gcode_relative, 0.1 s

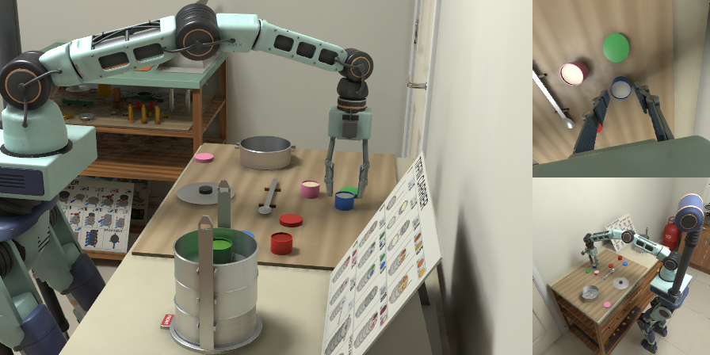R 686 171 909, -1 -7 -100, 100 3 -1, 56. Base. Camera 748 -1457 1552, -14 92 -36, 99 16 2

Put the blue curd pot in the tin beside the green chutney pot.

G91 G1 X0.1 Y-0.2 Z-1.6
